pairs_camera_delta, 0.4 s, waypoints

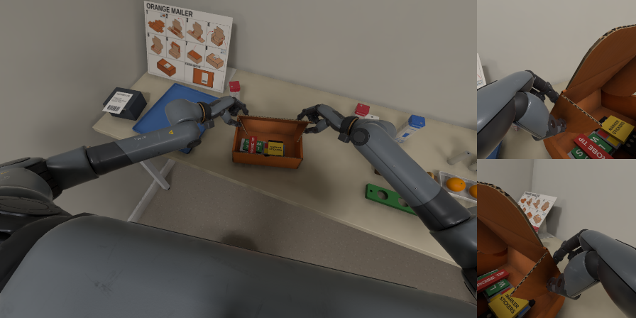R 224 -117 683, -55 25 79, -20 -97 17, 8, tips 17 31 123, 25 68 125, 6 44 73, -13 41 65. L 9 -139 695, 59 39 71, -44 89 -12, 9, tips 16 -31 123, 25 -68 125, 6 -44 73, -13 -40 64. Base. Camera 671, 0 -50 -87

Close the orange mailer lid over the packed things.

R: position x=-3 y=+13 z=+9 rotation rx=-3.9 ry=-4.6 rz=-11.0 grip=-1 thumb thumb_x=+1 thumb_y=+0 thumb_z=+0 index index_x=+0 index_y=+0 index_z=+0 middle middle_x=+0 middle_y=+0 middle_z=+1 ring ring_x=+0 ring_y=+0 ring_z=-1 | L: position x=-9 y=+18 z=+10 rotation rx=-4.1 ry=+2.4 rz=+11.2 grip=-2 thumb thumb_x=+1 thumb_y=-1 thumb_z=+0 index index_x=+0 index_y=+1 index_z=+0 middle middle_x=+0 middle_y=+0 middle_z=+1 ring ring_x=+0 ring_y=+0 ring_z=+0 | base forward=+0 left=+0 turn_left=-0.1
